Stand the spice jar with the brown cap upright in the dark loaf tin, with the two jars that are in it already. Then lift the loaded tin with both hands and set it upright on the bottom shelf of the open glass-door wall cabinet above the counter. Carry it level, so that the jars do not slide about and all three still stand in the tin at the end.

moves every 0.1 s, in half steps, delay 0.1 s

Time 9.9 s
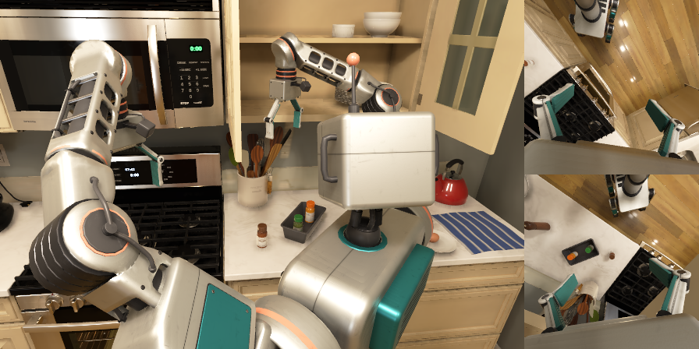C525 R520587516500600500437500422144e595559507 L430587404500600500437500422144e447564333

hold
R500504500500498500500 L499502497501502503500
R499510502500494500500 L497508493502506504500
R501526503500486500500 L493518483503514509500
R499542504499476497500 L487530469506522516500
R498562506499466497500 L482540459508530523500
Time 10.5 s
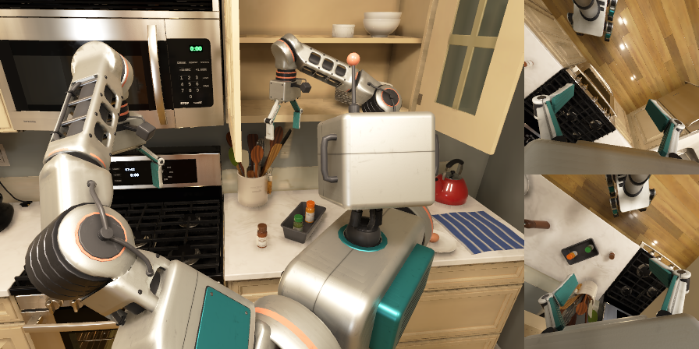C525 R520588516500600500439500421144e595560508 L430588403498600501435499424144e446565331

R498576510498458496500 L480544455511534527500
R498586510498452496500 L480546455511538530500
R498592513498448496500 L480546455511538530500
R499594512498448496500 L479546456511538530500
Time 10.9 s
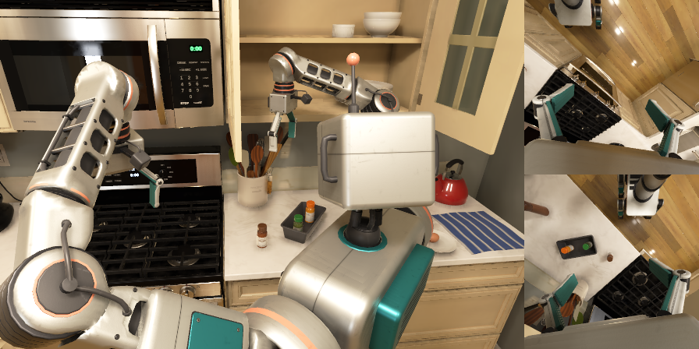C525 R520599518502600500457501410144e597565515 L426594396485599508423493437144e441573319

R498594510499448497500 L479544456511538530500
R498592510499448497500 L478544458511538530500e485578419
R496592512501448496500 L478542458511538530500e489582422
R498592513501448496500 L477542462511538530500
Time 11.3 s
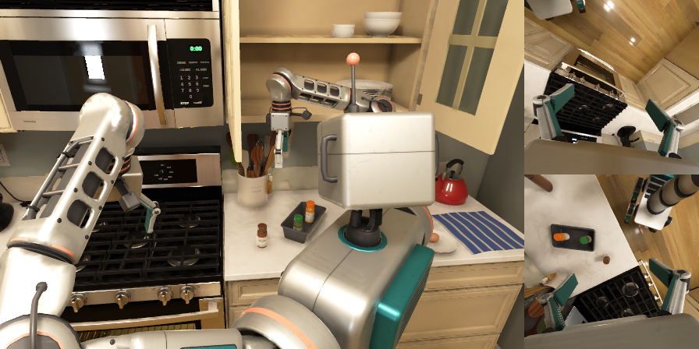C525 R520614520504600500485501401144e598572522 L423602389471594519413483453144e438584306

R498594513501448496500 L477540462511538530500
R498594510501448496500 L478540465511538530500
R498592510499448497500 L480538466511538530500
R498592510499448497500 L479538471513538531500
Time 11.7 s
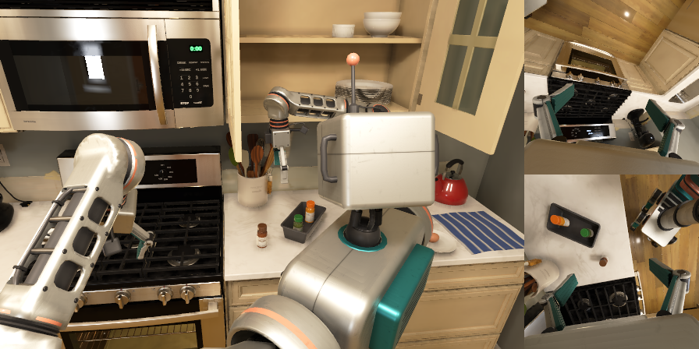C525 R519629522507600502514501401144e598579527 L419608383462587532409470471144e437598293

R498594513501448496500 L478538472514536529500
R498594513502448497500 L478536475514536529500
R498594513502448497500 L479534478514536529500
R496592512502448497500 L479532481513536531500
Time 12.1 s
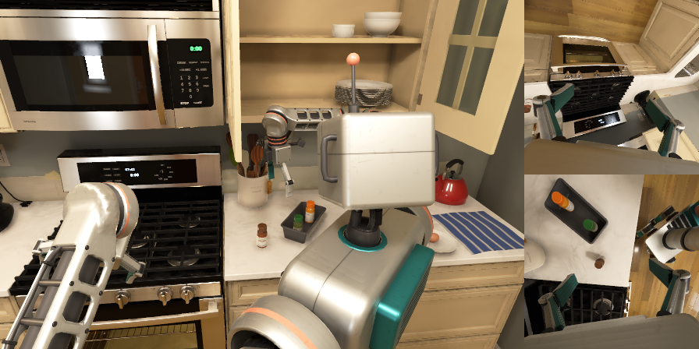C525 R519644524508600504542501409144e597585531 L416614379456577546411457487144e441614281

R498594513502448497500 L480530484513534531500
R496594512502448497500e496530517 L482528487513534531500
R496594512502448497500 L484528491514534529500
R498588510502450497500 L483526496516532530500
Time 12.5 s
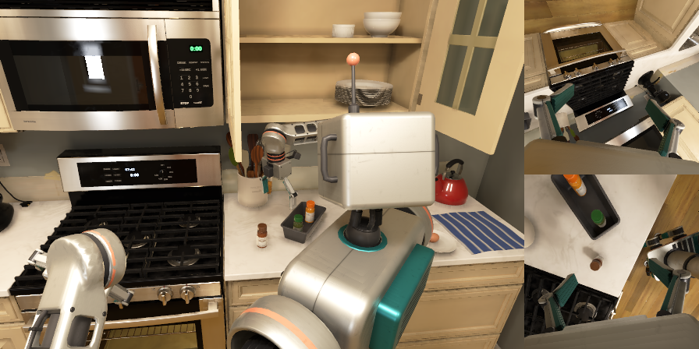C525 R519659526509599508566500425144e596591534 L412619376454566560418442501144e448629271

R498580510501454498500 L484524499516532530500
R499564509501464498500 L486520503513526526500
R500546507501474498500 L491514503510520521500
R499528504502484501500 L495508504505514513500e525526485
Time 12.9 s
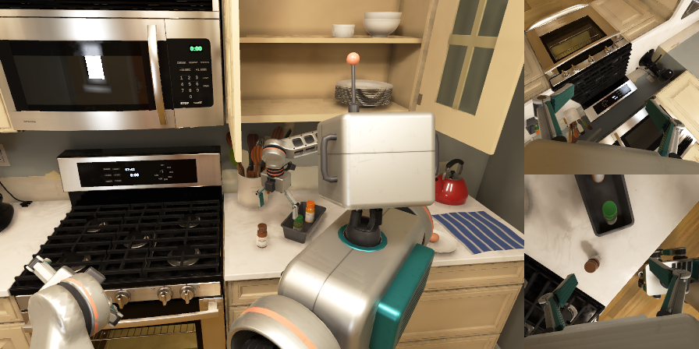C525 R518672527508599511583500444144e595595536 L410623376457553573429430509144e456643266

hold
hold
hold
R500500500
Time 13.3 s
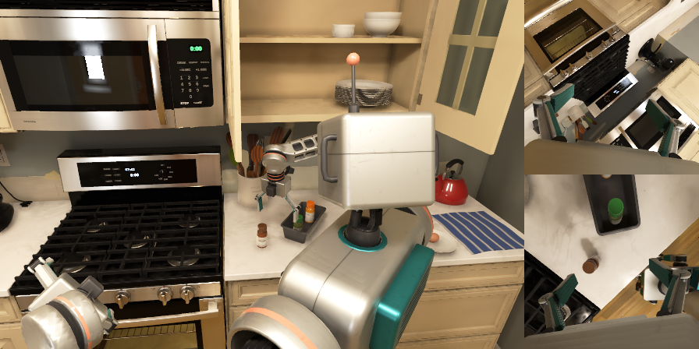C525 R518675528507599512587500450144e595597537 L409624376458549576434425512144e459646265

hold
R500500500500500500493
R496502502 L500502500502502501500
R491508506500500500470 L499504502504504505500
R476518513 L497508505506510512500
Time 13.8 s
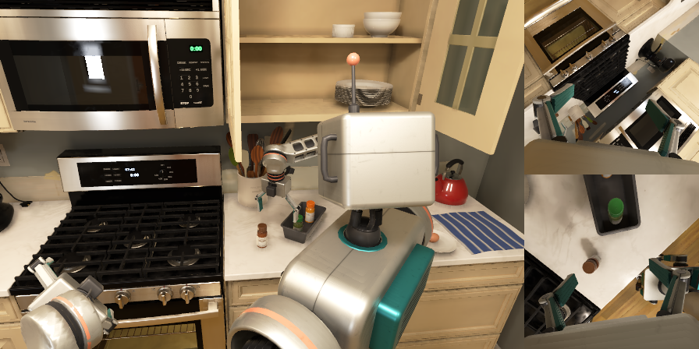C525 R518676528507599512587500450139e595597537 L409624376458549577434425512144e459646264

R462532523500500500465 L494512513508518520500
R450546531 L492516519512524528500
R442558535 L493520527514530532500
R446566533 L496520534515530535500
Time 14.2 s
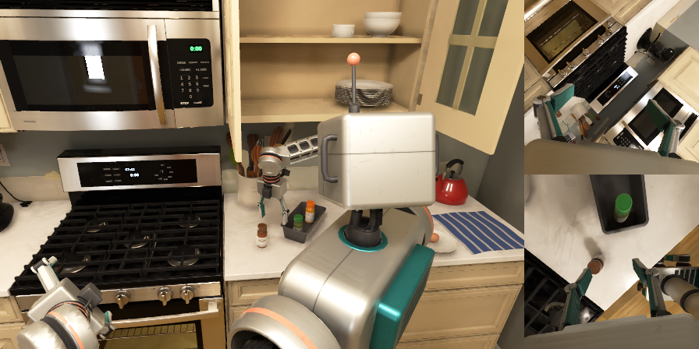C525 R513680531507599512587500450084e590599537 L409626378461542582442419514144e462650264

R456570525 L500518539515530537500
R469572517 L505518545515528537500
R479572512 L508518552515528537500
R487564508 L513518558515526537500
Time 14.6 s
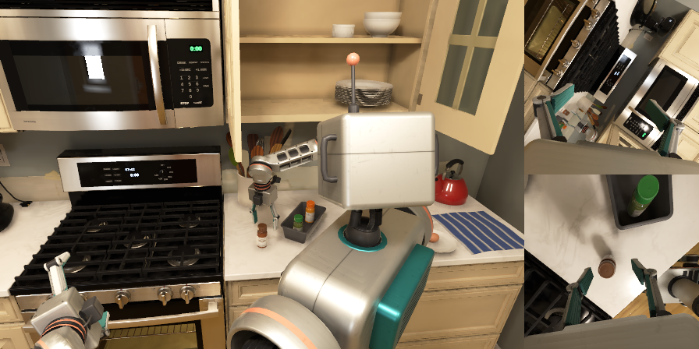C525 R505690535507599512587500450084e582605538 L408629384468528591462409515144e465657264

R491552506500500500460 L517520560514524536500
R495534504500500500460 L518518554512520532500
R497518501500500500460 L516514543509516526500
R498508499502500501460 L512508528506510516500e492500504
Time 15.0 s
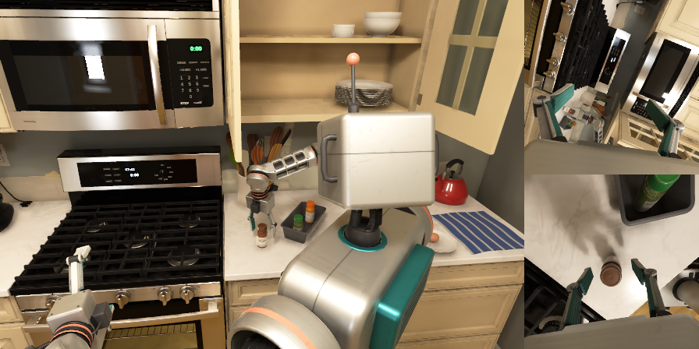C525 R504699537507599512587499450083e579610539 L411632393477515596483402512144e464660265

R500502500502500501466e497494498
hold
hold
hold
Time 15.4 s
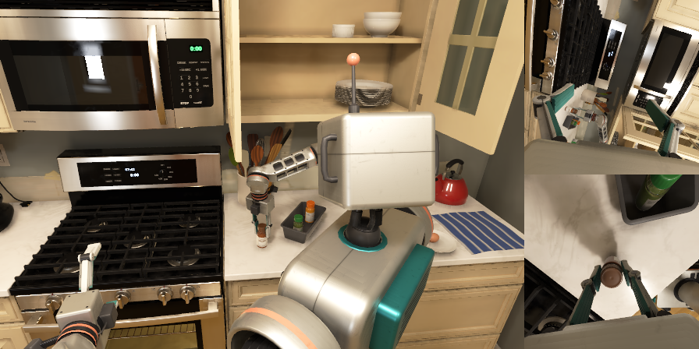C525 R503700537507599512587500450042e578609539 L412633396480511597490401510144e463660266

hold
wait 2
R500492500 L502502508502502504500
R500480500 L506506519503506509500
R500454500 L517512539505510518500
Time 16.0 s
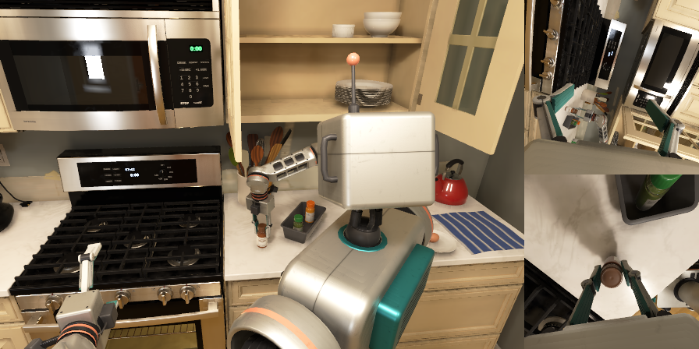C525 R504700537507599512587500450042e579609539 L412633397480511597491401509144e463660266

R498430499 L527516553506514526500
R500400500 L535520566509518533500
R502382501 L540524572509518536500
R516376511 L540526572509518536500
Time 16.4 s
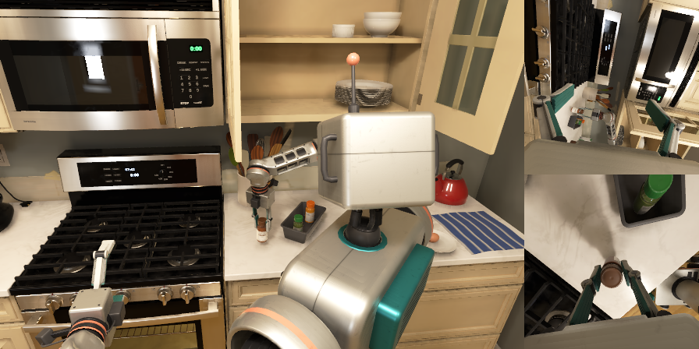C525 R504691537507599513587500450042e580605538 L416635404486506599503400506144e460660268

R537384523 L544526570508516535500
R565416543 L545526568506516533500
R590450560 L548528567506514533500
R608478572 L548530567506514533500
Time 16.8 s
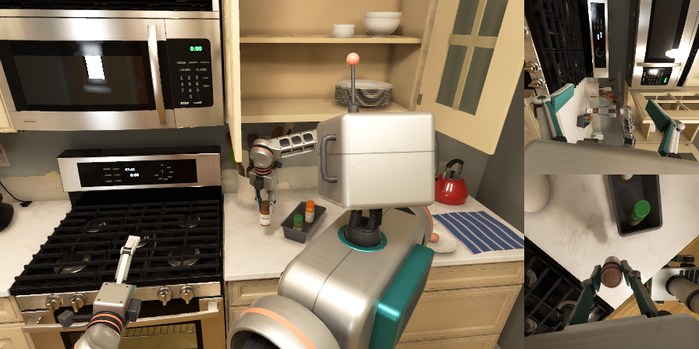C525 R508673540506599513587501450042e588596536 L422639415495499600523403500144e453661273

R615490577 L550532569506514533500
R617496576e612532507 L555532572506516533500
R617498576e610546506 L560536575505516535500
R617500576e605552502 L566540580505516538500
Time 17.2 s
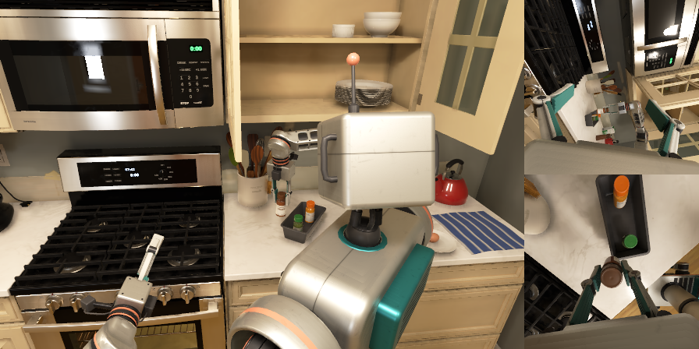C525 R526670551506599512587501450042e606598537 L430644426503495600540409494144e448667281

R613502576e598556500 L572544582506516541500
R603502569e583554496 L577548582505518542500
R587504558 L575548578505516542500
R560512539 L562540565503514534500
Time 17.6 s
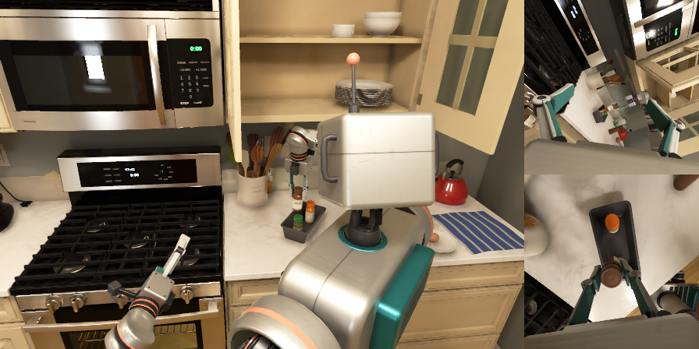C525 R544670563506599512587501450042e622607537 L441651439513493599558420487144e443677293

R533518523 L547530547502510526500
R513516509 L526518525
L512510511
hold
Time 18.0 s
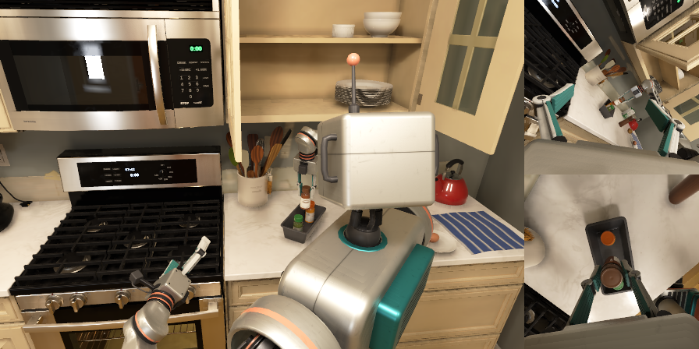C525 R551672568507599512587500450042e628612537 L450656448520494598569430482144e442683303

hold
hold
R500500500 L500500500
hold
hold
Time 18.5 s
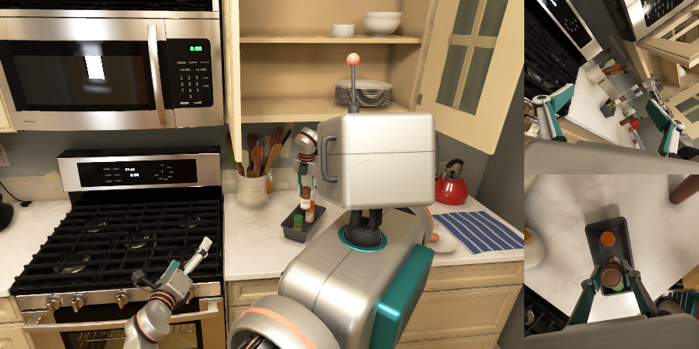C525 R551673568507599512587500450042e628612537 L450657448521495598570431481144e442683303

R500508500 L509506508501502506500
R500518500 L519514518502504511500
R500540500 L541528538502508521500
R500562500 L561542557503510531500
R497578501 L578552571504514539500
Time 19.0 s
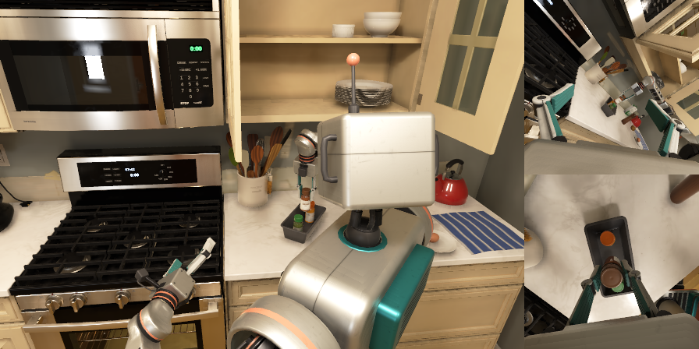C525 R551675568507599512587500450042e628613537 L453659451523495597573435480144e441685306

R497584501 L586560576505514545500
R497578501 L589562576504516547500
R498566499 L591566575503516548500
R500556500 L591566573503514548500
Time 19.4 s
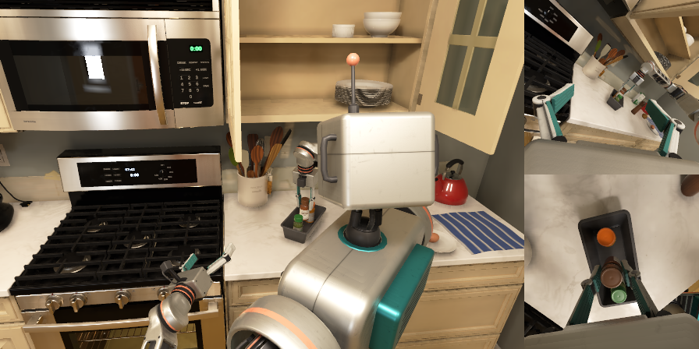C525 R551688568507599512587500450042e627617538 L466668462531498595584454472144e441691318

R500550500 L587564568503514546500
R501544498 L570552553502510536500
R501534498 L550538537502508526500
R499522497 L528522519
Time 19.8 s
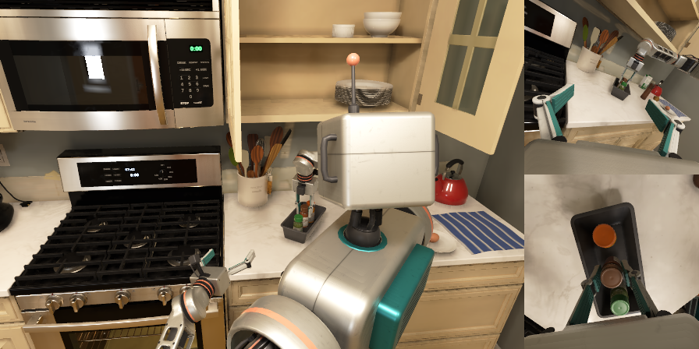C525 R551697568507599512587500450042e627620538 L479677473537504593590476465144e442695332

L514512507
hold
R500502500
hold
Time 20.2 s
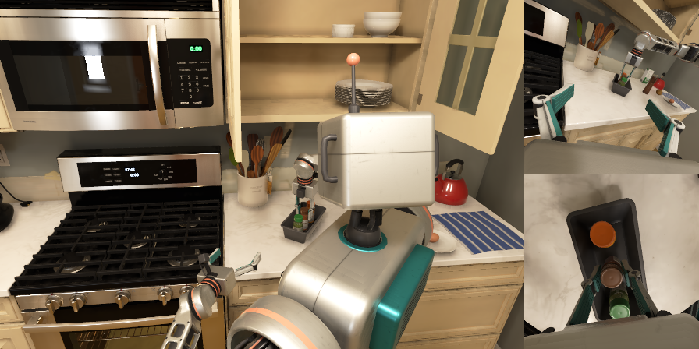C525 R551699568507599513587500450042e627621539 L483680476539506592591482463144e442696335

hold
R500502500500500500516
hold
hold
hold
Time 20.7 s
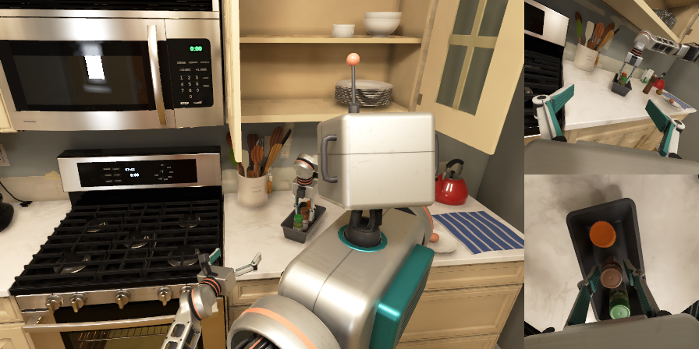C525 R551700568507599512587500450058e627621539 L483680476539506592591482463144e442696335

R500496500 L507504505499502504500
R500488500 L515512513502502508500
R499470502 L532524524501504516500
R501450503e502480497 L548538536502508526500
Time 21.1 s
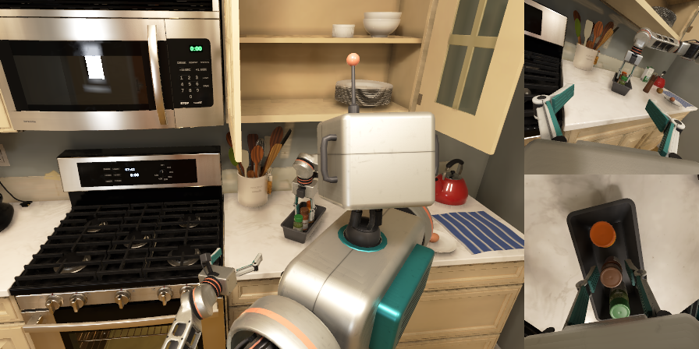C525 R551699568507599512587500450058e627621539 L484681477539507592591484462144e442696336

R505428496502500501496e513476492 L553542539502508528500
R514412490507500505500 L548536533503508524500
R530422477514502507484 L533526523501504516500
R549450464524502514500 L518512510500502510500
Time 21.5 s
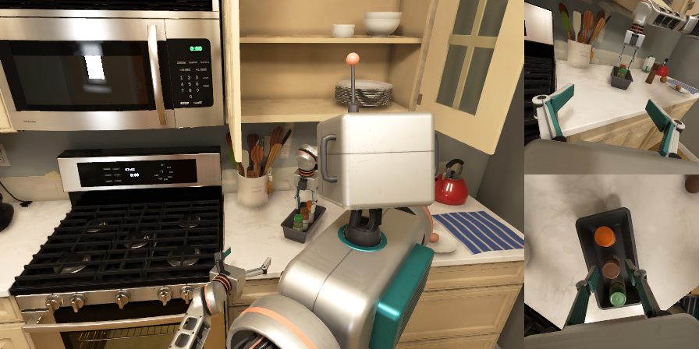C525 R552687567505599515587503450054e629618537 L492688482542511590591497458144e444697343

R561482450532502520485
R568500445536504522500
R560514449534504521495
R543528462527504517500
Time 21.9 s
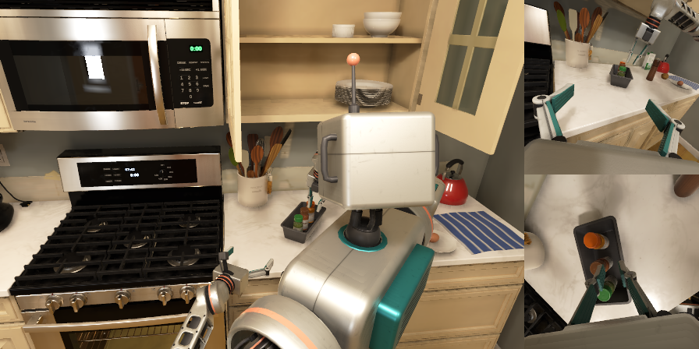C525 R562684560495595531585520451027e646627531 L494688483542512590591500458144e444698345

R526534477519502511500
R510536490e528520481
R501528496e512500494
hold
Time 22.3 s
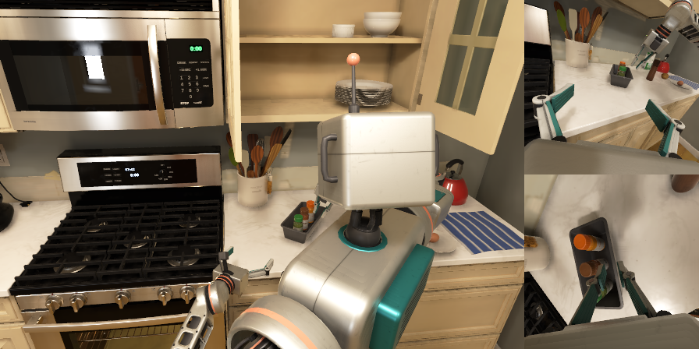C525 R566689556490591541583531453026e656638523 L494688483542512590591500458144e444698345

hold
R500502500
hold
hold
R499508502
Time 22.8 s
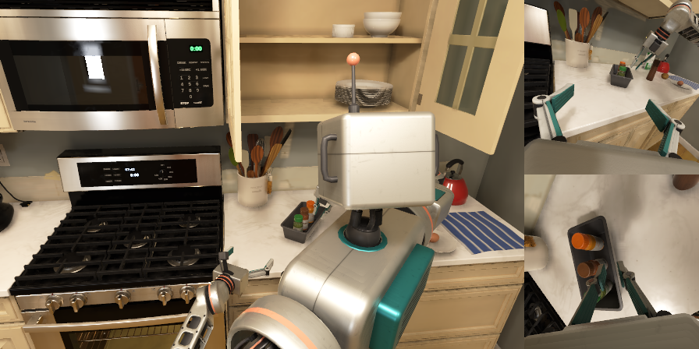C525 R566690556490591541583531453026e656637523 L494688483542512590591500458144e444698345

R496516502
R492534504
R487546508
R485554507
